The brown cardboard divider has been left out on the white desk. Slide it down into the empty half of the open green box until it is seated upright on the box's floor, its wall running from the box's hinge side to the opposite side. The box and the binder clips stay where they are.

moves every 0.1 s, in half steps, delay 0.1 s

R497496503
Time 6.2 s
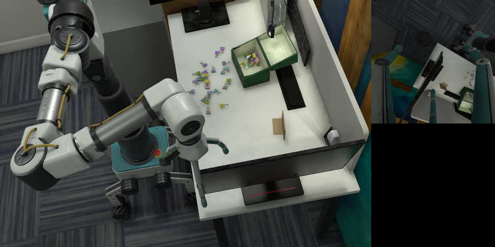C558 R466774375500600500487500599175t500404700i583548700m417548700e376716361

R505494515500504500500t500506500i495497500m505497500
R515490532500512500500t500512500i490494500m510494500
R531488560500520500500t500512500i490494500m510494500
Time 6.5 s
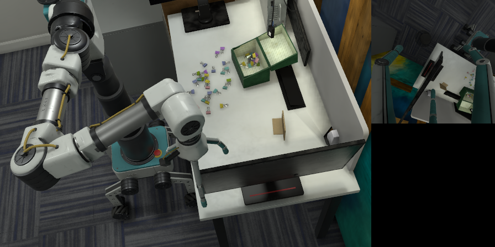C558 R466774375500600500487500599175t500405700i582547700m418547700e376716361

R546486584500530500500t500511500i491495500m509495500
R559490602500536500500t500511500i490495500m510495500
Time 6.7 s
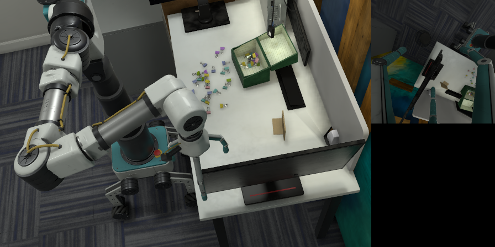C558 R469773380500600500494500600155t500416700i573542700m427542700e382718361

R569496614500542500500t500511500i490495500m510495500
R575508620500544500500t500511500i491495500m509495500
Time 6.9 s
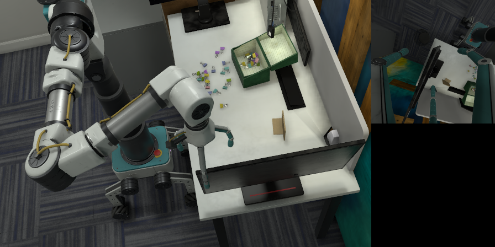C558 R472772386500600500501500600145t500422700i569540700m431540700e386719361

R578516621500546500500t500511500i491494500m509494500
R579528619500546500500t500511500i491494500m509494500
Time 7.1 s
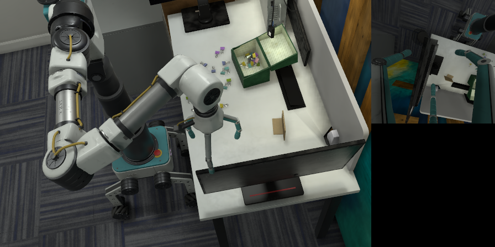C558 R478773395500600500513500599130t500429700i562536700m438536700e396722362

R579538617502548499500t500511500i490494500m509494500
R578548612502548499500t500511500i490495500m510495500
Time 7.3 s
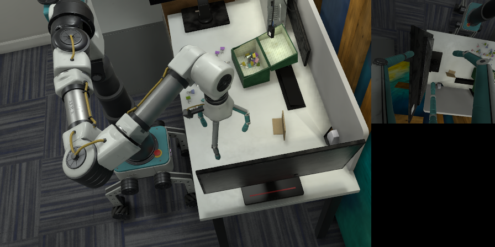C558 R485775404499600500525501597116t500436700i556532700m444532700e406726364

R578556609500548497500t500511500i490494500m510495500e600538546
R576562606499546498500t500511500i490494500m510494500e597540551
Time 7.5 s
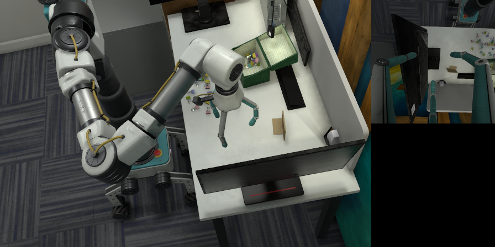C558 R491778413499600500538500593103t500443700i550529700m449529700e416730368

R575568602499546498500t500512500i490494500m510494500
R574576598500546500500t500512500i490494500m510494500
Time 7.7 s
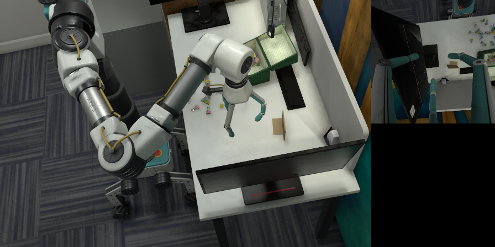C558 R499785423499600500552501585085t500452700i542524700m457525700e428734374

R574582595502546499500t500512500i490494500m510494500
R571586589502546499500t500512500i489494500m511494500
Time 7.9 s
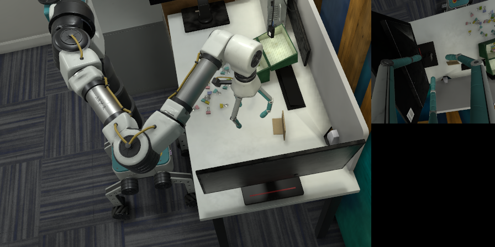C558 R504789429499600499560501580073t500459700i538522700m462522700e432736377

R570592587500546497500t500513500i489494500m511494500
R569594583500546497500t500513500i489494500m511494500
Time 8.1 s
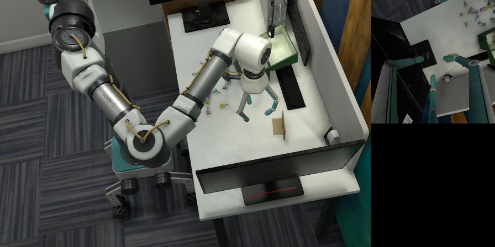C558 R510796436499600500570501572058t500466700i531518700m468518700e438740382

R566600580499548498500t500506500i490494500m511494500
R565604576499548498500t500505500i495497500m505497500
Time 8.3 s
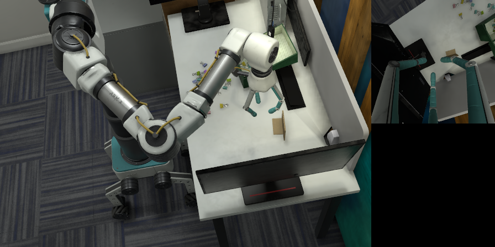C558 R517806444499600500580501560038t500477700i523513700m477514700e446747391

R563608573499546498500m501499499
R559612568500546497500t500508498i493496498m506496498
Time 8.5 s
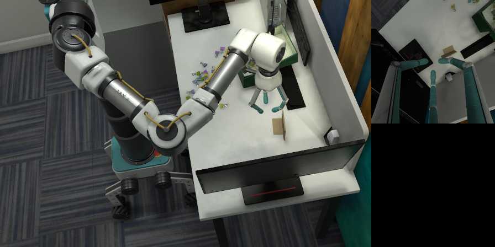C558 R521812449499600500586501551032t500478700i519511700m481511700e448749394

R558614564500546497500t500500499i499499500m502499500
R552618558500546497500t500499500e531552579
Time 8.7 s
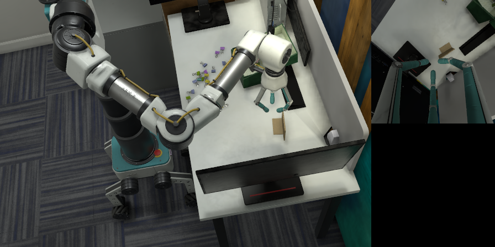C558 R527823455499600500593501537024t500483699i516509699m483510699e454756404

R550622555500546497500i502501501e529550583
R543620547500544497500
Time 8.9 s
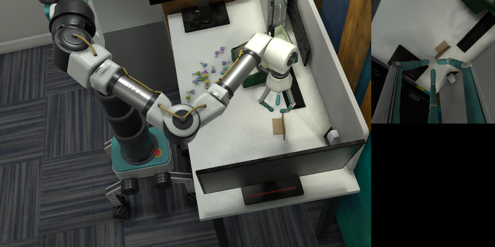C558 R531830459499600500596501528026t500481699i517510699m483510699e455758407

R535614538500542497500
R523600527500536497500
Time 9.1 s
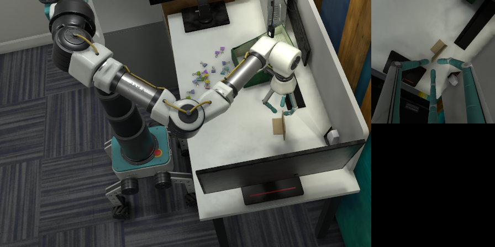C558 R535840463499600500599501516027t500480699i518510700m483510700e457762414

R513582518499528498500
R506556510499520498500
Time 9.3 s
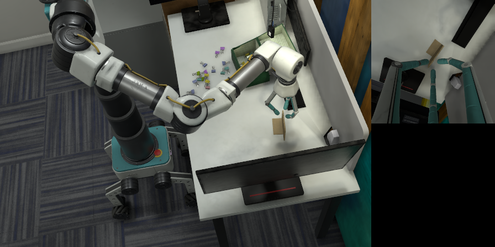C558 R537849465499600500600501505027t500480699i518510700m483510700e458766420

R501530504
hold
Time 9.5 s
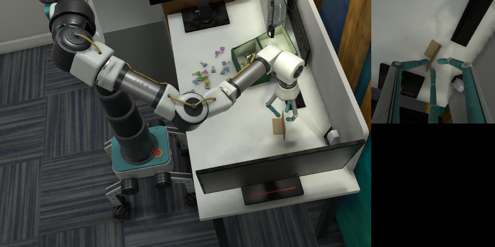C558 R538856467499600500600501497027t500480699i517510700m483510700e458769424

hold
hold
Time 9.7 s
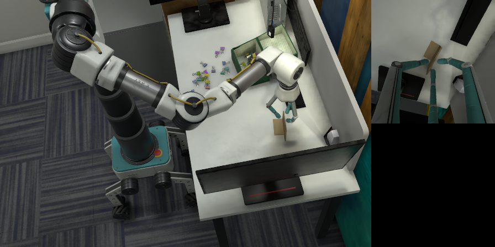C558 R539857466499600500600501496027t500480699i517510700m483510700e458769424

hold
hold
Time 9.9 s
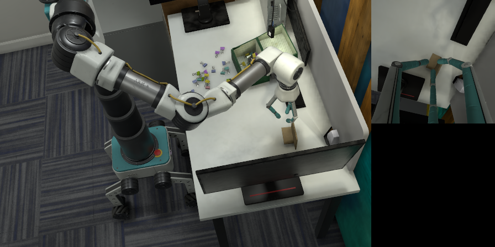C558 R539857466500600500600500496027t500480699i517510700m483510700e458769424

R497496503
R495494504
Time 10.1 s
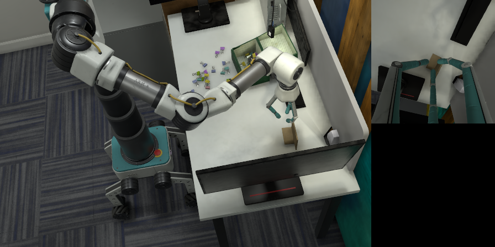C558 R539857466500600500600500496027t500480699i517510700m483510700e458769423

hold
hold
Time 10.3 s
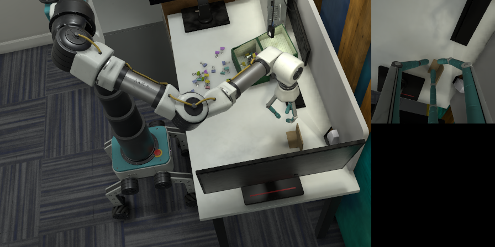C558 R538857467500600500600500496027t500480699i517510700m483510700e458769423

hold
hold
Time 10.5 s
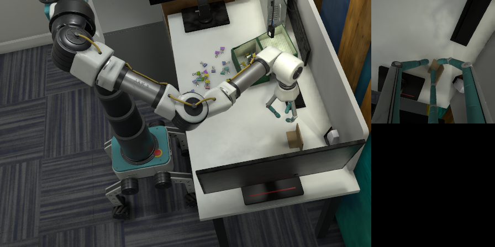C558 R538856467500600500600500496027t500480699i517510700m483510700e458769423

R508496488500498500500
R520496475499494498500
R540496455500492497500
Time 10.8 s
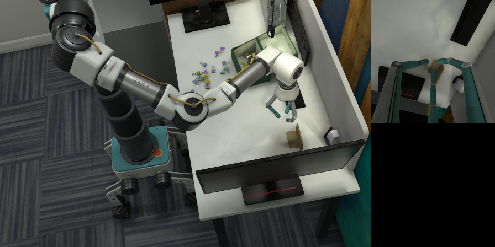C558 R539856466500600500600500497027t500480699i517510700m483510700e458768424

R554498440500488497500
R562506431502486499500
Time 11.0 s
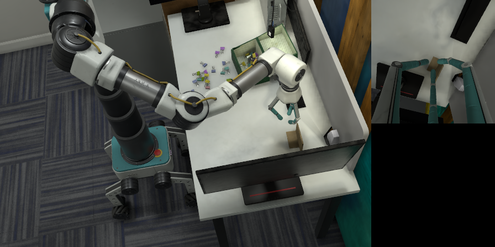C558 R542856462500600500600500499027t500480699i517510700m483510700e460767425

R559518433500486500500
R542530451
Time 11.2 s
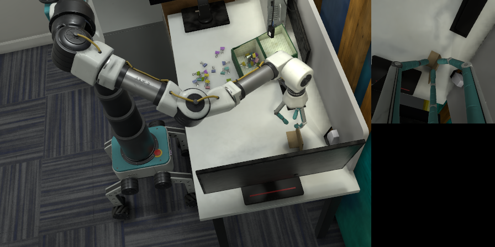C558 R546857458500600500600500502027t500480699i517510700m483510700e461767426

R522538473499494498500
R505540490
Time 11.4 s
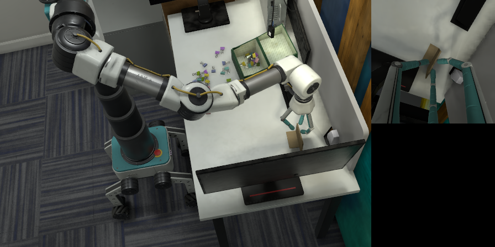C558 R551859453500600501600500505027t500480699i517510700m483510700e463765431

R499538498t500503500i497498500m503498500
R497534500t500505500i495497500m504497500
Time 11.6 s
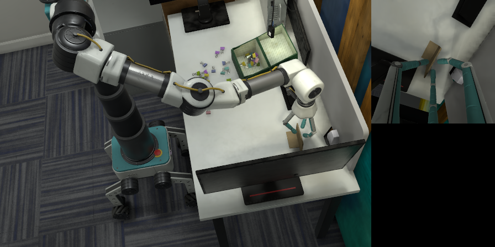C558 R552863452500600501600500507027t500480699i517510700m483510700e464767436

R496528501m504497500
R496516501t500505500i495497500m505497500
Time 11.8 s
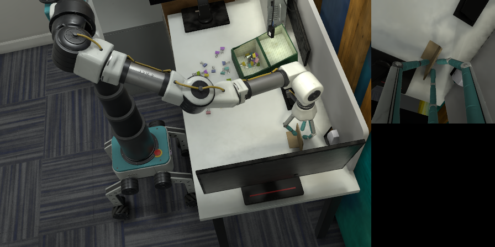C558 R552866452500600501600500507020t500484699i514508700m486508700e464767439

Rt500505500i495497500m505498500
Rt500505500i495497500m505498500
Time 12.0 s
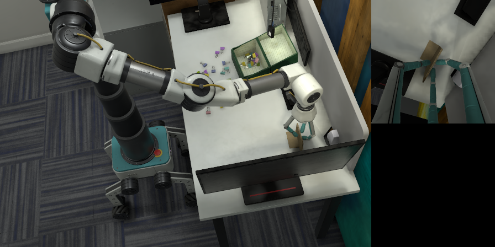C558 R552868451500600500600500507014t500486699i511506700m488506700e464768440

Rt500505500i495497500m505497500
Rt500505500i495497500m504497500
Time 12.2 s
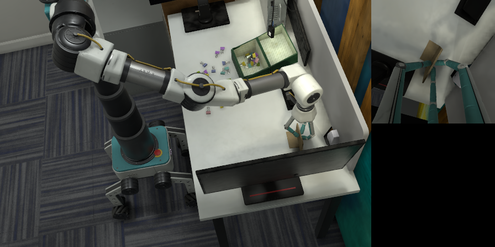C558 R552868451500600500600500507009t500489699i509505700m491506700e464768440

Rt500499500i494497500m505497500
Rt500503499i496497498m504497498
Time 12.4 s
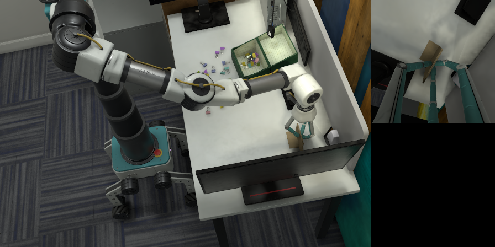C558 R552868451500600500600500507005t500490700i507505700m493505700e464768440

Rt500509496i491494495m509494495
Rt500515494i487491492m515491492
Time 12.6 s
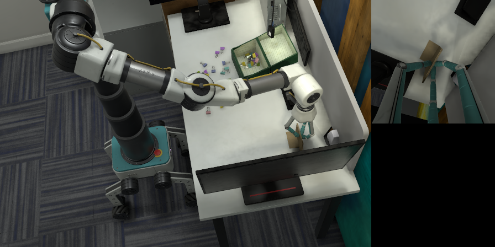C558 R552868451500600500600500507003t500489700i505504701m494504700e464768440

Rt500516494i485490492m516490492
R494496502t500514495m515490493
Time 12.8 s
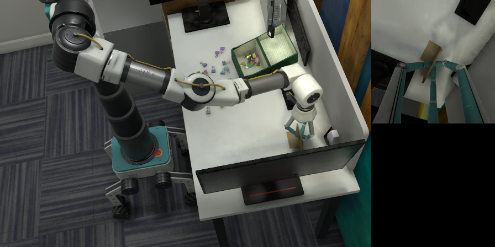C558 R552868451500600500600500507001t500491699i505504699m495504699e464768440

hold
Ri486489493m514489493
hold
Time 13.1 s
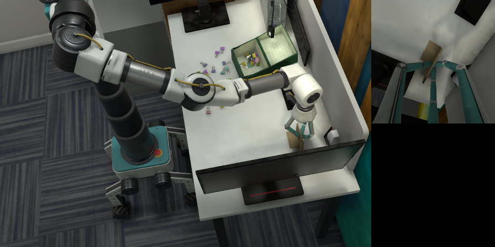C558 R552868451500600500600500507000t500492699i504503699m496503699e464768440

hold
hold
R493496501
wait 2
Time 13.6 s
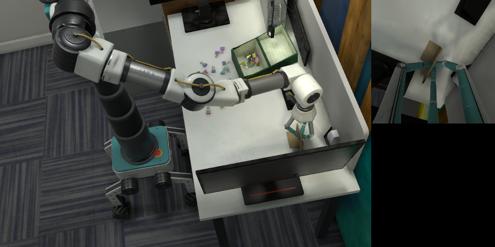C558 R552868451500600500600500507000t500492699i504503699m496503699e464768440

R494494502
hold
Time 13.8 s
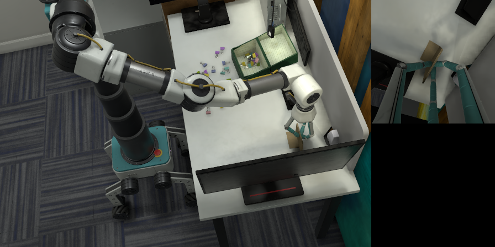C558 R552868451500600500600500507000t500492699i504503699m496503699e464768439

Ri487488493m513488493
hold
R494488502500498500500
R494474505500492500500
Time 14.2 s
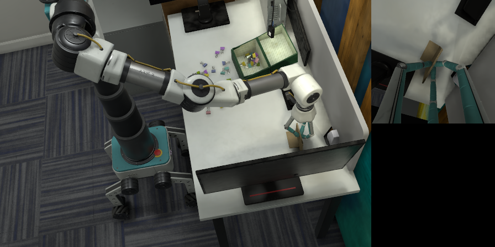C558 R552868451500600500600500507000t500491699i504503699m495503699e464768439

R490452513500482500500e504482468
R486430523498468501500
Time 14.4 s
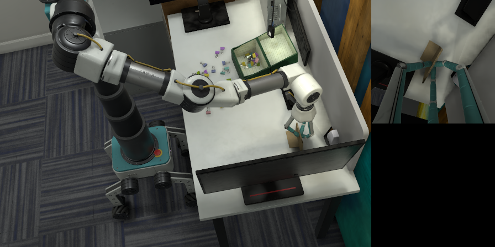C558 R552867452500600500600500509000t500491699i504503699m495503699e463767436

R475418545498458501500
R465416570500450500500
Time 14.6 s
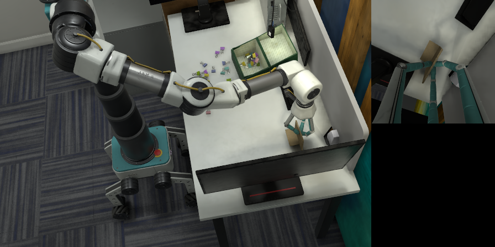C558 R551861454500600500599500517000t500491699i504503699m495503699e463765432

R458422592500448500500
R451434606500446500500
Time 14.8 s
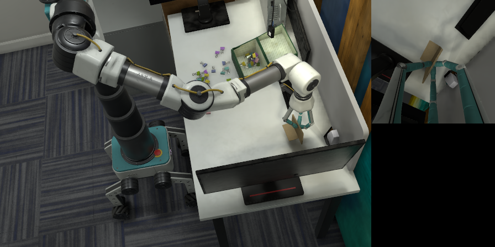C558 R549855459500600500595500531000t500491699i504503699m495503699e462764428

R448444614500446500500
R444456619501446502500m512488494
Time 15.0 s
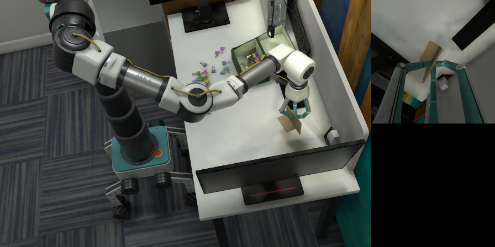C558 R546851465501600500591500541000t500491699i504503699m495503699e462763427

R444462622501446502500e511492522
R444468625501446502500i484490492m515491493
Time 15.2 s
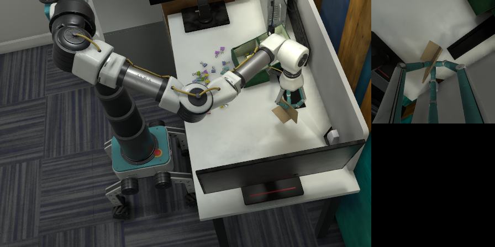C558 R542847474501600500584500554000t500491699i504503699m495503699e463763427

R444472625498448501500
R444478625498448501500
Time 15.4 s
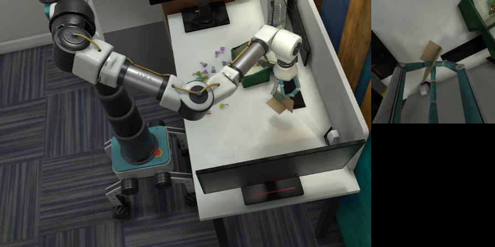C558 R537844486500600500573500569000t500491699i504503699m496503699e464762431

R444480625500448500500
R444484625501446502500
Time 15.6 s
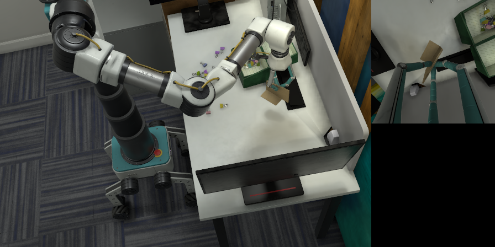C558 R534843494500600500565500576000t500492699i504503699m496503699e465762433

R444486625501446502500
R444488625501446502500e515494566
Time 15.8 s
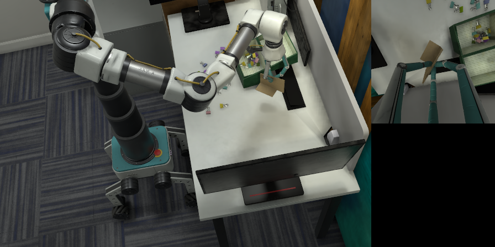C558 R529842503500600500553500585000t500492699i504503699m496503699e465763437

R444492625500446500500
R444494625500448500500
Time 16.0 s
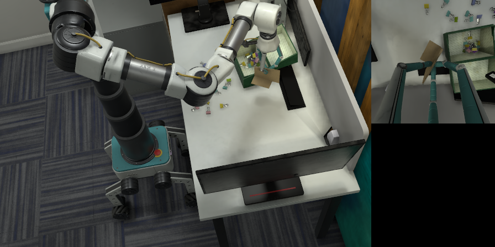C558 R525841513500600500540500592000t500492699i504503699m496503699e467763442

R447496619500448500500
R451498608500450500500
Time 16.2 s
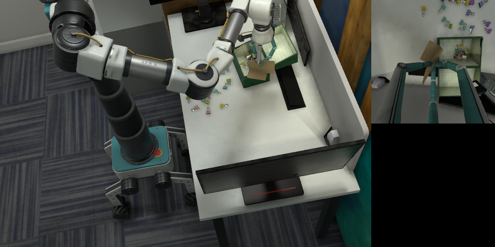C558 R521840523500600500526500597000t500492699i504503699m496503699e468762448

R458500589500456500500
R467500568502464499500
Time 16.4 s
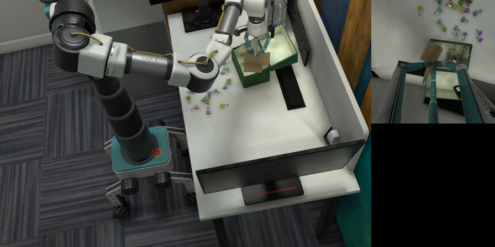C558 R517840532500600500512500599000t500492699i504503699m496503699e468762455

R478500545502456499500
R487500527502432499500
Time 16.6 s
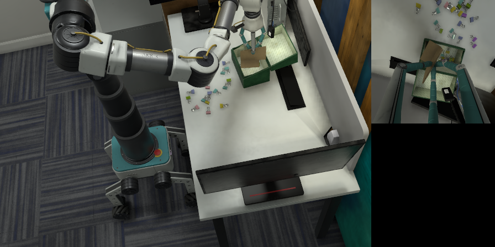C558 R514841538500600500501500600000t500492699i504503699m496503699e468762459

R494500511500416500500
R497498505500416500500e508478503
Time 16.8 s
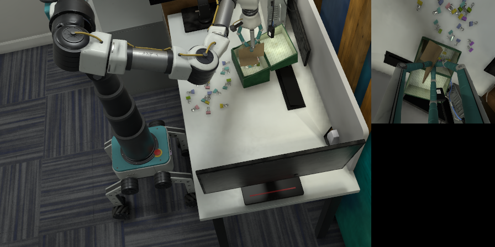C558 R513841541500600500487500599000t500492699i504503699m496503699e468762461

R498496501500434500500
hold
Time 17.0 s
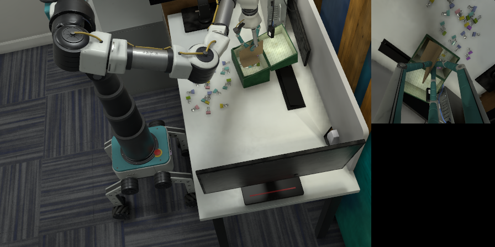C558 R513841541500600500463500593000t500492699i504503699m496503699e469760461

R498498501500482500500
hold
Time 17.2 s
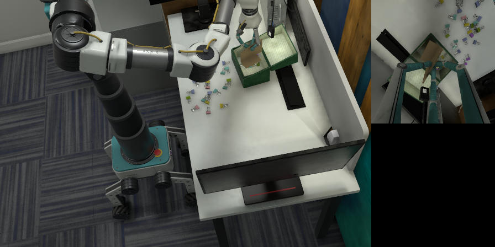C558 R513841541500600500449500586000t500492699i504503699m496503699e469759461

hold
hold
